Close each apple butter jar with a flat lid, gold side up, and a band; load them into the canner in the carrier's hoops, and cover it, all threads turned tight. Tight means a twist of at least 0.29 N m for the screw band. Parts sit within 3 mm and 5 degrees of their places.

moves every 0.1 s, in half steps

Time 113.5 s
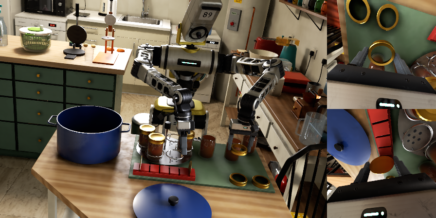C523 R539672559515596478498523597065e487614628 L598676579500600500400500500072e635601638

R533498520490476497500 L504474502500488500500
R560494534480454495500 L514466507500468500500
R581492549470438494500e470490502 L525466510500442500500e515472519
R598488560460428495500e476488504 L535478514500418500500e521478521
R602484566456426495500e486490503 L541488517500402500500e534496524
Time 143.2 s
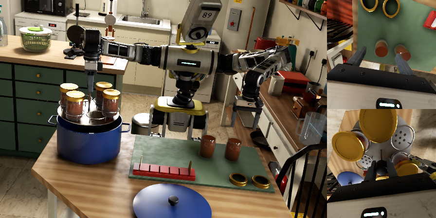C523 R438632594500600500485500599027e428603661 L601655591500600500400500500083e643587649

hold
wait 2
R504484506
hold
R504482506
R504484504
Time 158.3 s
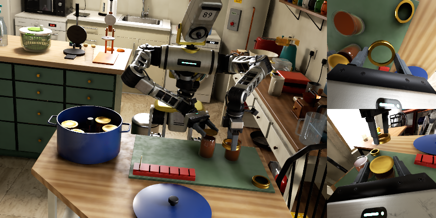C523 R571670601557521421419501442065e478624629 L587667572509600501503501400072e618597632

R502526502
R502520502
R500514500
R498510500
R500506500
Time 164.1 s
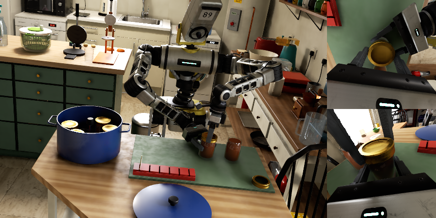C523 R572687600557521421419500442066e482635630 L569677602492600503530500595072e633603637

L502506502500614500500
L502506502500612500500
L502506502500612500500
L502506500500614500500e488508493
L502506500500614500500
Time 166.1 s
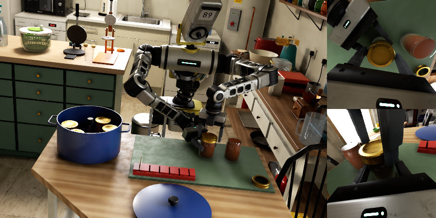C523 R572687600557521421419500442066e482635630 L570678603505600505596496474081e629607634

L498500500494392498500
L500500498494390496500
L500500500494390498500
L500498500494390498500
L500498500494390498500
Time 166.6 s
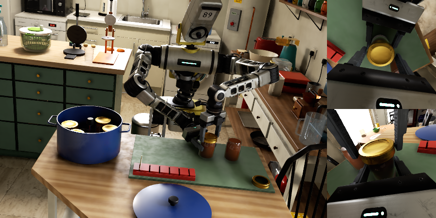C523 R572687600557521421419500442066e482635630 L570678603503600503574496567081e630605635

L500500498496390498500e498486502
L500500498496390500500
L500500500496390500500
L500498500496392500500
L500500500496396500500
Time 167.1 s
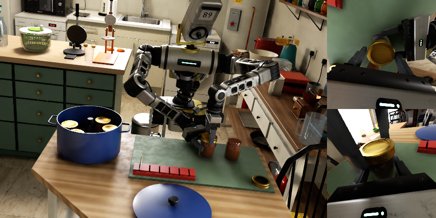C523 R572687600557521421419500442066e482635630 L570678602501600501483499599081e630602635

L500500500496404502500e498486502
L500500500498426502500
L500498500500452500500
L498500500500476500500
hold
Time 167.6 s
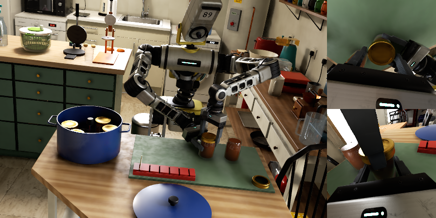C523 R572687600557521421419500442066e482635630 L570678602500600500431500573081e629600636

hold
L500500500500500500500
hold
L500500500500500500482
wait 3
L500500500500502500500
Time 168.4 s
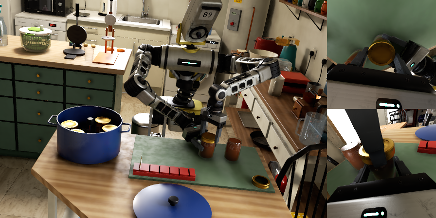C523 R572687600557521421419500442066e482635630 L570678602500600500431500572072e629600636

L500500500500508500500
L500502500500518500500
L500502500500540500500
L500502500500564500500
L500502500500584500500
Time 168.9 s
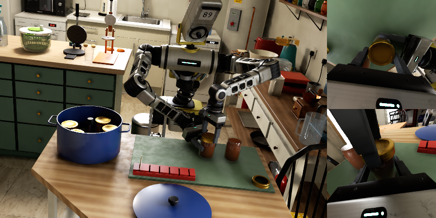C523 R572687600557521421419500442066e482635630 L570678602500600500454500589072e630601636

L500502502500598500500
L500502502500606500500e502506500
L500502502500606500500
L500502502500606500500
L500502502500606500500
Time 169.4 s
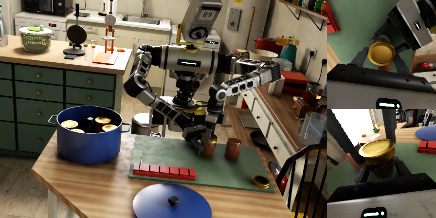C523 R572687600557521421419500442066e482635630 L570678602500600499544501590072e631603636

L500502502500608500500
L500502502500606498500e498504498
L500502502500604498500
L500502502500602500500
L500502502502592500500
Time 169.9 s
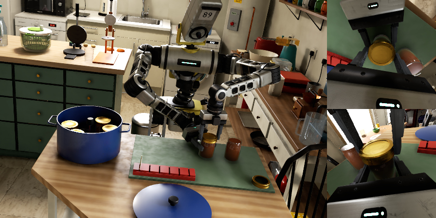C523 R572687600557521421419500442066e482635630 L570678602500600499599500515072e632606636

L500502502502578500500
L500502502500562500500
L502500500500550500500
L500500500500538500500
L500500500500526500500
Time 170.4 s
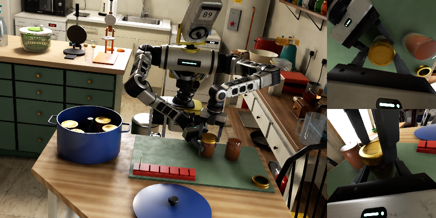C523 R572687600555522419418500443066e483636630 L570678602500600500594500465071e632607635

hold
L500500500500508500500
hold
hold
R500500502500496500519 L500500500500504500512
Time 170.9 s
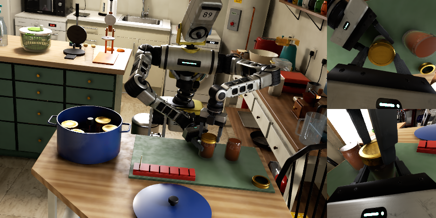C523 R572687600556521420418500443071e482636631 L570678602500600500591500459071e632608635

hold
hold
hold
R498500504 L500492500
R493498510 L500476500e498482502
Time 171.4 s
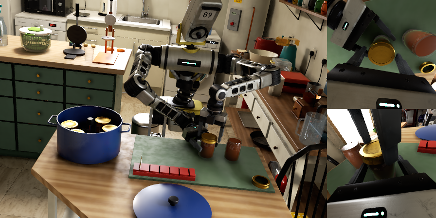C523 R571687600557521421419500441085e482635630 L570677602500600500591501458083e632607635

R482492525 L504454500500494500500
R467486544 L508436498500484500500
R457472555 L518434497500464500500
R453452551 L530450494500440500500
R460438535508504496500e458462501 L542470491500420500500
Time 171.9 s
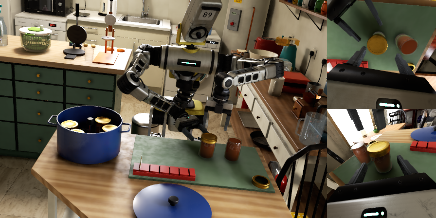C523 R561680612557522421419501442085e474633631 L574663601499600500600501490083e635600639

R475432514521508487500e462452500 L549484489500404500500
R494446494541514475500 L553490487500396500500
R507474482562524464500 L551490489500396500500e525486522
R517498479577534457500 L551492489502396500500e523484523
R519506479583542455500 L551490489500396500500
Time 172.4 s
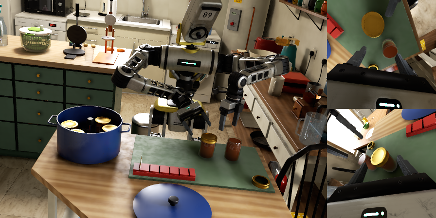C523 R562671609551545427417549473085e466627632 L588660598500600500566500575083e642597644

R517508483581548457500 L553490487500394500500
R515506487580554459500 L553492489500394500500
R513504489578562463500e528514494 L553492489500396500500
R510500493576568467500 L551492489500396500500e517492519
R508496498572574471500 L551490489500396500500e513488517
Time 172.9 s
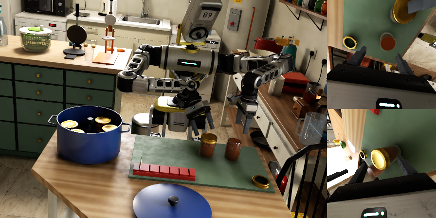C523 R565672606537576447449564557085e472631631 L602658595500600500476500597083e648595650

R506492500569578476500 L551490489500394500500e513490517
R504488502563582482500 L551492489500394500500e513494515
R502482504559586488500 L553492489500396500500e511494513
R500476504556590494500 L551490489500400500500
R500472506552594501500 L547490489500404500500
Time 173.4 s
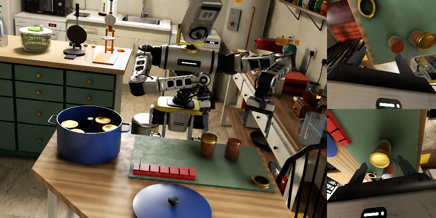C523 R566667607516596476522521595085e486634630 L616655592500600500407500537083e652593654

R500470506546592505500e560466494 L540494492500418500500
R502472504539588510500e550448495 L530496494500442500500
R506484494529574512500e548446497 L516496497500466500500
R515504481521552509500
R518518475510530505500
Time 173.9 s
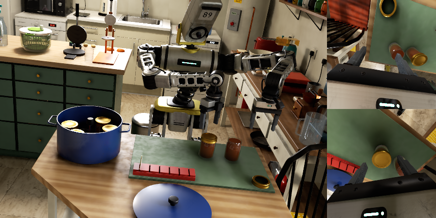C523 R568664605501600500576500565085e500624629 L621654591500600500400500500083e653593656

R517524477504512502500
R511518483 L500500500
R503510492
hold
hold
hold
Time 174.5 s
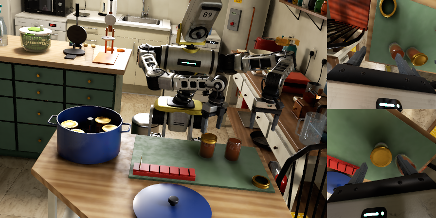C523 R570667602500600500578500563085e504625630 L621654591500600500400500500083e653593656

R502506500
R502514500
R500526498
R500534498
R500536498
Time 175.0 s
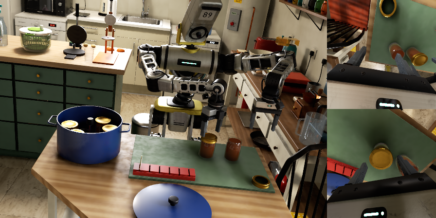C523 R570672602500600500578500563085e504627630 L621654591500600500400500500083e653593656

R500534500
R500526500
R500518500
hold
R500502500
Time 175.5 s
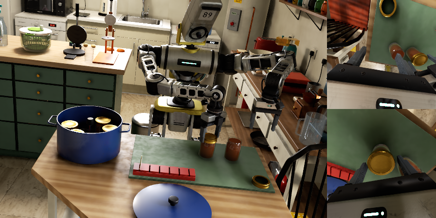C523 R570678602500600500578500563085e504631631 L621654591500600500400500500083e653593656

hold
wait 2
R500500500498500500478
hold
R500500500500500500500
hold
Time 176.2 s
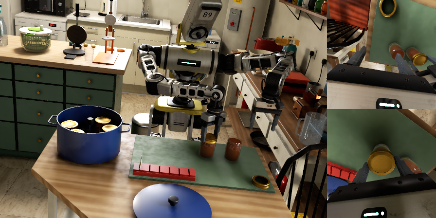C523 R570678602500600500578500563071e504631631 L621654591500600500400500500083e653593656

hold
R500498500
R500494500
R500480500
R494462498
R476448496
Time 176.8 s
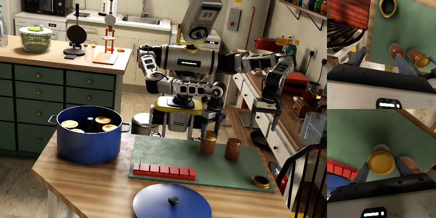C523 R569673602500600500577500563071e504629630 L621654591500600500400500500083e653593656

R453438489500502500500
R427438483500504500500e437472488
R409444480500504500500e419462489
R396450478500504500500e409456494
R394450477500504500500e408448502 Le500500500
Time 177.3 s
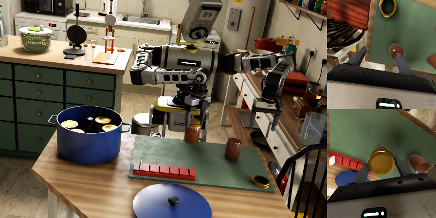C523 R547659597500600499579500561071e486621628 L621654591500600500400500500083e653593656

R394448477502504500500e412450510
R396448476502504500500e421448515
R396450476500504500500e423460521
R394450477500504500500e431466522
R394450477500504502500e436460528
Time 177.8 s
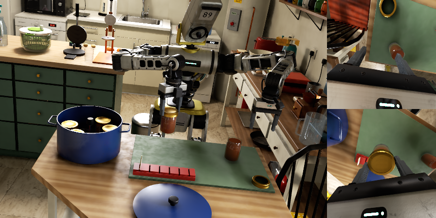C523 R519646591501600500582499558071e465609632 L621654591500600500400500500083e653593656

R394452477500506502500e442464530
R392462477e446480529
R390472475500504500500e450494527
R388484475500504500500e452496529
R386492475500506500500
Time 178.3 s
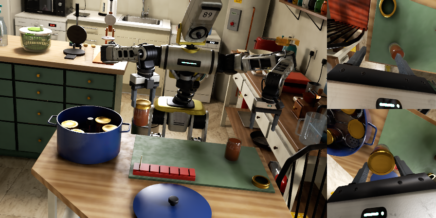C523 R490639584500600500584500555071e450604640 L621654591500600500400500500083e653593656

R386498475
R386498475500504500500
R388498475500504500500
R392498477498506500500
R407498480
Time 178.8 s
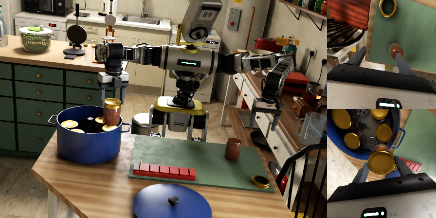C523 R460639578501600500586499551071e443605645 L621654591500600500400500500083e653593656

R423496483500504502500
R449496487
R472496494
R488496497
Re500492502
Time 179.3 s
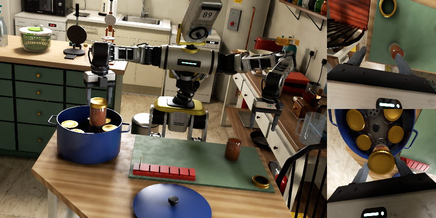C523 R449639576500600500587500550071e444605644 L621654591500600500400500500083e653593656

hold
hold
hold
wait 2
R502496502
hold
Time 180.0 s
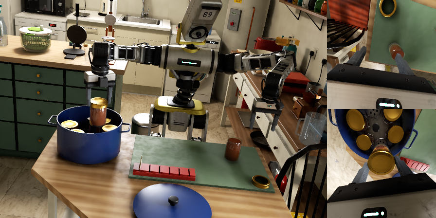C523 R450639576500600500587500550071e444604644 L621654591500600500400500500083e653593656

hold
R500496500
hold
R500500500
R500510500
R500526500
R500544500
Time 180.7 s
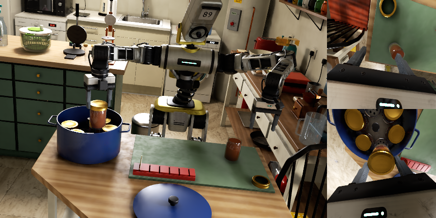C523 R450643575500600500587500550071e443606645 L621654591500600500400500500083e653593656

R500560502
R500568502
R498572502
R500572500
R500568500e492524506 Le498500500
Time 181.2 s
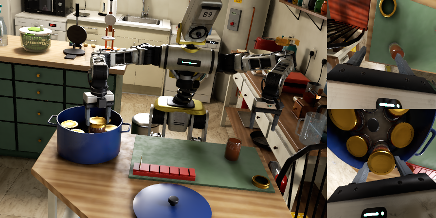C523 R450662575500600500587500550071e440614646 L621654591500600500400500500083e653593656

R500560502e494520504
R500550502e496518504
R502542500
R500536500
R500528500
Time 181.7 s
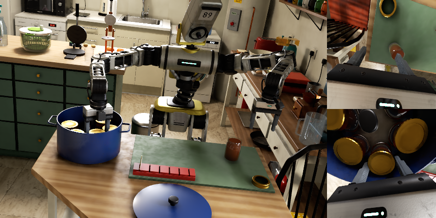C523 R449675576500600501587500550071e439620647 L621654591500600500400500500083e653593656

R500520502
R502510502
R500504500
R500500500
R500500500500500500500
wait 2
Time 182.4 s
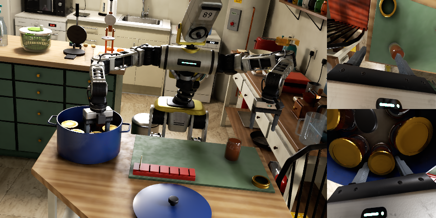C523 R450677576500600500587500550071e439621647 L621654591500600500400500500083e653593656

R500502500500500500511 L501508486
L502520470498500500500
R500496500 L501536448494500498500
R500486500 L502546430492498499500
R500462500 L503556416492500501500
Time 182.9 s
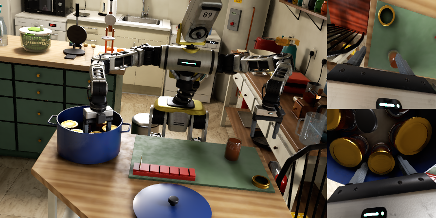C523 R450676576500600500587500550082e439621647 L621661581500600497400500500083e648596649

R502442500 L502562410490500501500
R512424497500494498500 L502566412488500501500
R526420494498484498500 L503566420490500501500
R554436491496466496500 L504568440492500499500
R583460485494448494500e523480483 L501566460494500498500
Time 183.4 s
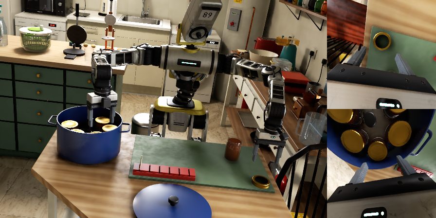C523 R455659574502600498580500560082e440614646 L622678560500599490400500500083e633610636

R605482481494434492500e534488474 L501552480
R617494479490426493500e538498472 L501536492
R623502478488424493500e542506471 L500518498
R621504476488426493500e552504467
R605514475488436495500
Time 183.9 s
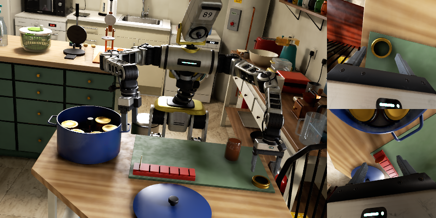C523 R486657569511599493526504596082e451613638 L622686557500599488400500500083e630615634

R582528473490450497500 L502500500
R550548471492468497500
R524568468496484498500
R506574468
R502572472
